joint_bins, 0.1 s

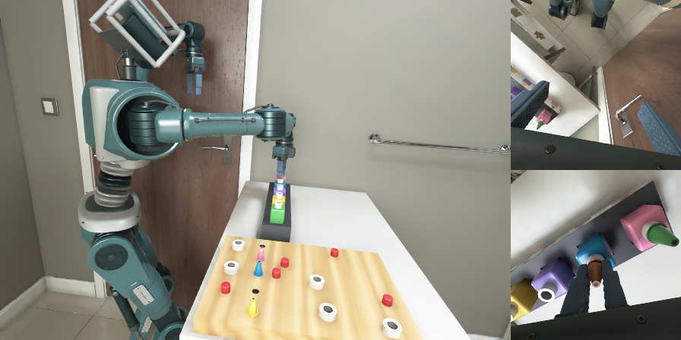R joints 94 18 -98 71 -85 84 -76, 549 -83 137, 0 0 -100, 79 62 0, 16. L joints -17 140 65 115 149 -95 65, 265 147 427, 0 0 -100, 0 100 0, 110. Torso joints 441. Base. Camera -46 -980 479, 45 84 -29, 89 -45 7

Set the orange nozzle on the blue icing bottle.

128 128 128 128 128 128 128 69 128 128 128 128 128 128 128 255 128 128 128 128
